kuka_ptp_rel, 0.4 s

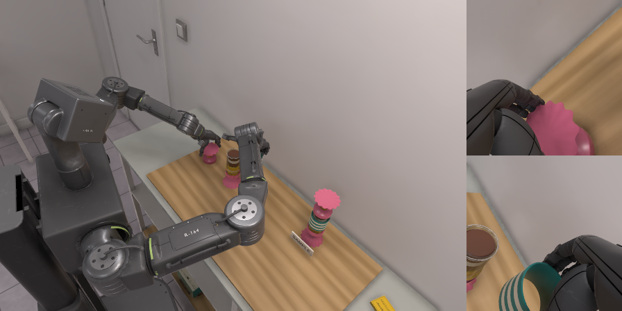R joints 97 12 -91 78 76 -61 36, 595 75 228, 0 -1 -100, 82 58 0, 55, tips 13 5 104, 18 72 106, 3 73 105, -11 68 102, -24 69 92. L joints 90 67 -109 110 46 -57 75, 535 320 76, 0 0 -100, -97 -24 0, 81, tips 12 10 103, 18 -88 105, 3 -89 106, -11 -90 102, -23 -87 86. Torso joints 715. Base. Camera 134 -605 1016, 35 63 -69, 89 -45 4

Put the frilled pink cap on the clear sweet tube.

R: PTP_REL {A1 -0.04, A2 -10.16, A3 0.77, A4 -6.77, A5 -1.10, A6 -0.86, A7 1.87}
R: GRIP(40.1)
L: PTP_REL {A1 0.02, A2 -0.11, A3 0.02, A4 0.05, A5 -0.03, A6 -0.16, A7 0.09}
